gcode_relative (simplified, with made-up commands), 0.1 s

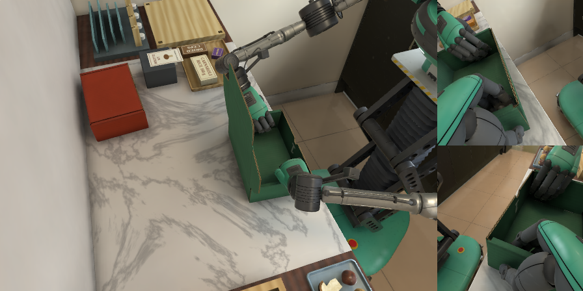R 445 -127 32, -48 0 -88, 0 100 -1, 3, tips 18 41 122, 20 60 124, 4 59 123, -12 60 120, -27 60 108. L 451 111 31, -28 -3 -96, 5 100 -5, 21, tips 18 -31 123, 21 -65 125, 4 -68 125, -12 -73 121, -27 -73 109. Base. Camera 795 482 779, -18 -59 -79, -96 29 0

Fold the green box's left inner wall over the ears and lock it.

T1 G91 G1 X0.0 Y0.0 Z0.0 A0.0 B0.0 C0.0 S0.0
T2 G91 G1 X0.2 Y1.0 Z-0.3 A-2.2 B0.2 C-0.3 S3.9
T2 M100 (index) 0.1 1.4 0.0
